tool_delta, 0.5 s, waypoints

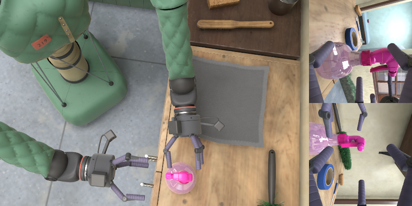R -9 761 16, 100 -1 -10, 5 -83 56, 102. L 109 821 37, 8 17 -98, 27 -95 -15, 102. Camera 922, 1 96 26, 100 -1 0

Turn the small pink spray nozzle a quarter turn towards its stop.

R500501430500500500500 L499510414500500500500
